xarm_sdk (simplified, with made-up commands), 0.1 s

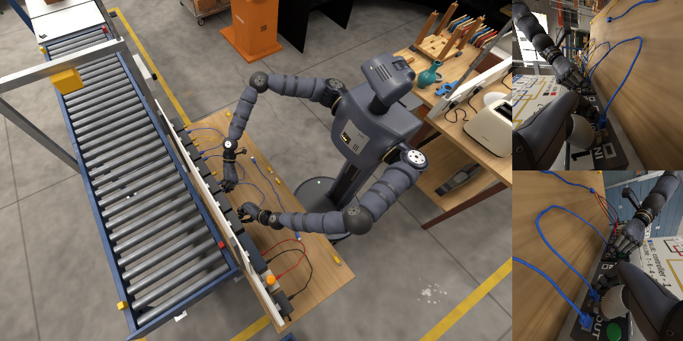R 674 -203 94, 65 5 -76, -4 100 3, 11, tips 15 28 125, 15 66 126, 6 42 70, -10 42 62, -22 40 56. L 679 -30 94, 67 -19 -72, 20 98 -8, 12, tips 16 -28 124, 15 -66 126, 7 -44 71, -10 -41 63, -22 -40 57. Base. Camera 807 352 1227, -24 -43 -87, -85 52 -2
right.set_servo_cartesian([673.8, -202.8, 93.8, 177.9, 40.5, -179.3])
right.set_gripper_position(98)
right.move_thumb(15.2, 28.1, 124.6)
right.move_index(15.0, 66.4, 125.9)
right.move_middle(6.1, 41.9, 70.3)
right.move_ring(-9.9, 41.8, 61.7)
right.move_little(-21.9, 39.9, 56.0)
left.set_servo_cartesian([679.2, -30.2, 94.4, -174.0, 43.7, 172.6])
left.set_gripper_position(104)
left.move_thumb(15.9, -28.3, 124.3)
left.move_index(14.9, -66.2, 125.7)
left.move_middle(6.6, -43.9, 70.9)
left.move_ring(-9.8, -40.8, 63.3)
left.move_little(-22.1, -39.8, 56.7)
base.move(0.0, 0.0, 0.0)

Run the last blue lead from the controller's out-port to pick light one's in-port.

right.set_servo_cartesian([662.9, -203.8, 103.6, 177.9, 40.5, -179.3])
right.set_gripper_position(97)
right.move_thumb(15.0, 28.3, 124.8)
right.move_index(14.8, 65.3, 125.9)
right.move_middle(6.3, 41.8, 72.2)
right.move_ring(-9.9, 41.5, 63.6)
right.move_little(-21.2, 39.7, 58.5)
left.set_servo_cartesian([667.6, -28.3, 104.2, -174.0, 43.7, 172.6])
left.set_gripper_position(100)
left.move_thumb(14.8, -28.4, 124.3)
left.move_index(14.7, -65.4, 125.7)
left.move_middle(6.6, -43.6, 72.0)
left.move_ring(-9.8, -40.8, 64.7)
left.move_little(-21.7, -39.6, 58.2)
base.move(0.1, 0.0, 0.0)
